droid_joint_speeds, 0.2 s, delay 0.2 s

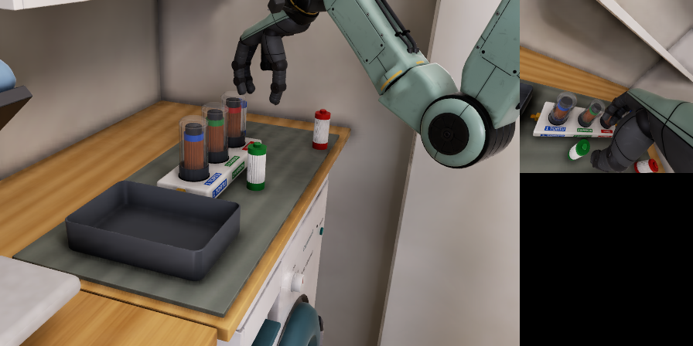R joints 8 13 118 0 -94 0, 612 -50 216, 0 1 -100, 99 -14 0, 64, tips 20 16 149, 30 98 150, 8 99 150, -13 48 79. Torso joints 825. Camera -20 692 474, 59 -70 -41, -75 -66 4

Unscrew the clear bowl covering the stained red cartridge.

[0.15, -0.04, 0.04, 0.04, 0.00, -0.07, 0.39, 0.000, 0.000, 0.000, 0.000, 0.000, 0.000, 0.000, 0.000, 0.000, 0.000, 0.000, 0.000, 0.000]
